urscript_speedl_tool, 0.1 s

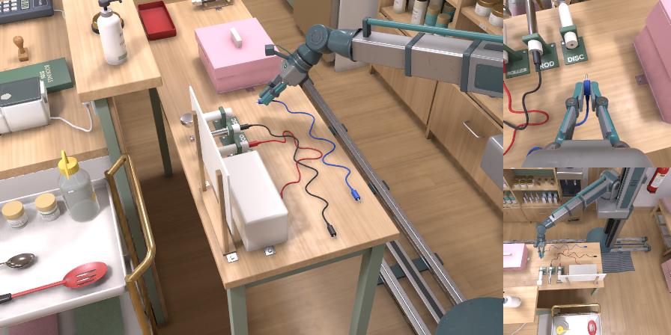R 12 924 1257, -66 75 -7, -12 0 99, 11. Camera 988, -2 69 72, 100 3 0

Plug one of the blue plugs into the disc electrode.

speedl(in_tool([0.051, -0.023, 0.076, 0.27, 0.00, -0.32]), a=5)
rq_move(255)
